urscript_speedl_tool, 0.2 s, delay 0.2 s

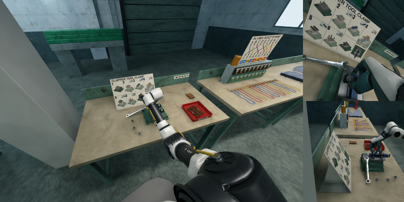R -1 578 622, -6 100 0, -8 0 100, 5, tips 13 32 124, 16 60 125, 7 44 64, -10 41 57, -22 41 52. Base. Camera 1568, 0 65 76, 100 0 0

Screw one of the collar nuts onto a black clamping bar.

speedl(in_tool([-0.002, -0.003, -0.001, -0.35, 0.26, 1.91]), a=5)
rq_move(255)
set_thumb([0.000, 0.000, 0.000])
set_index([0.000, 0.000, 0.000])
set_middle([0.000, 0.000, 0.000])
set_ring([0.000, 0.000, 0.000])
set_little([0.000, 0.000, 0.000])
set_base([0.000, 0.000, 0.00])
